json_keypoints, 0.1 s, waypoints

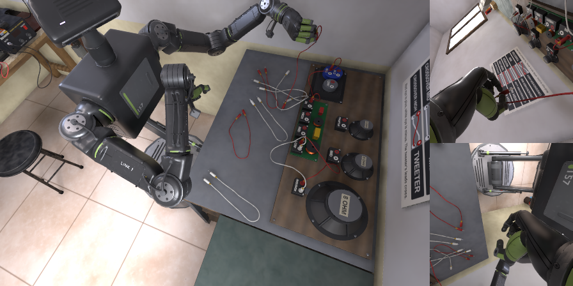R 292 85 218, 32 76 -57, -68 -23 -70, 10, tips 17 29 106, 18 65 107, 6 44 74, -10 40 66, -21 39 60. L 614 406 283, 99 10 -8, -10 99 -4, 1, tips 18 -35 107, 19 -56 107, 7 -45 63, -10 -43 56, -22 -42 52. Base. Camera 567 -359 807, -24 40 -88, 93 36 -9
{"right": {"points": [253.1, -5.8, 285.7, 302.4, 88.5, 228.1, 281.7, 81.5, 207.0], "thumb": [17.0, 29.1, 106.1], "index": [17.6, 65.4, 107.5], "middle": [6.5, 43.6, 73.8], "ring": [-9.9, 39.7, 65.7], "little": [-21.5, 38.7, 59.5]}, "left": {"points": [495.0, 394.2, 293.3, 613.0, 416.0, 283.0, 615.1, 395.5, 283.9], "thumb": [17.6, -34.6, 107.1], "index": [19.1, -55.5, 107.1], "middle": [6.5, -45.0, 62.9], "ring": [-10.0, -42.9, 56.3], "little": [-22.1, -42.0, 51.5]}, "base": [0.0, 0.0, 0.000]}

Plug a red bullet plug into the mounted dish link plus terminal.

{"right": {"points": [252.5, -5.7, 285.7, 302.7, 88.7, 229.0, 281.3, 81.8, 207.2], "index": [17.8, 66.0, 107.5], "middle": [5.7, 43.8, 73.9], "little": [-21.3, 38.8, 59.6]}, "left": {"points": [589.6, 402.5, 240.7, 703.6, 430.0, 213.5, 706.6, 410.2, 213.4], "thumb": [18.6, -41.6, 103.9], "index": [20.1, -48.5, 103.1], "middle": [6.5, -45.0, 62.7], "ring": [-9.7, -42.0, 56.7], "little": [-21.6, -41.9, 50.8]}, "base": [0.0, -0.5, 0.000]}
